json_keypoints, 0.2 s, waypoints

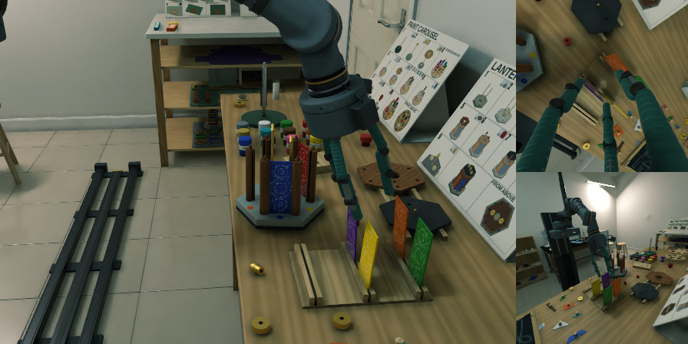R 815 -66 955, 34 0 -94, 94 -1 34, 72. Base. Camera 564 -799 1360, 9 90 -43, 99 -10 0
{"arm": {"points": [774.1, -66.1, 1067.3, 772.0, -66.0, 938.8, 858.3, -66.6, 970.2]}, "base": [0.0, 0.0, 0.000]}

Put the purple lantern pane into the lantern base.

{"arm": {"points": [773.5, -66.0, 1070.3, 778.5, -66.0, 944.4, 850.7, -66.5, 970.7]}, "base": [0.1, -0.1, 0.000]}
